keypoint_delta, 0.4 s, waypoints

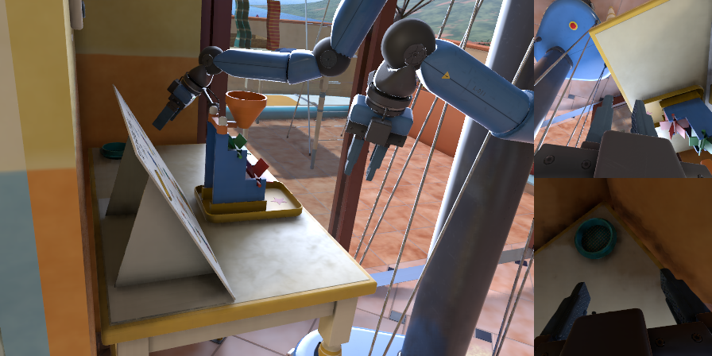R -260 365 1234, -58 81 7, 12 0 99, 94. L 189 268 717, -10 97 24, -98 -14 17, 27. Base. Camera 471, 4 39 92, 100 -9 0

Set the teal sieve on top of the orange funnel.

R497503500499499501499499501 L606530471532509492532496491 B500500500
